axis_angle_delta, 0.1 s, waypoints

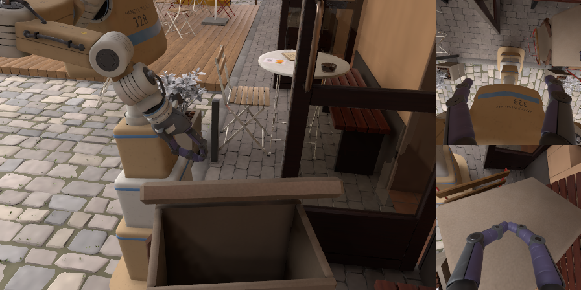R 215 -485 1067, 47 29 -83, 88 -21 43, 0, tips 0 -6 145, 0 4 146. L 147 7 1485, 8 4 -100, 11 -99 -3, 126, tips 0 75 146, 0 -74 147. Camera 370 -1185 1512, -13 86 -50, 99 17 2

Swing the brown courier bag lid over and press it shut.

right position: 3.2 -0.7 4.0; rotation: -0.27 -0.96 0.01 7.2; gripper: 0.1; thumb: 0.0 -0.2 -0.1; index: 0.0 -0.1 -0.1
left position: 0.0 -0.1 -0.1; rotation: -0.44 -0.80 -0.41 0.1
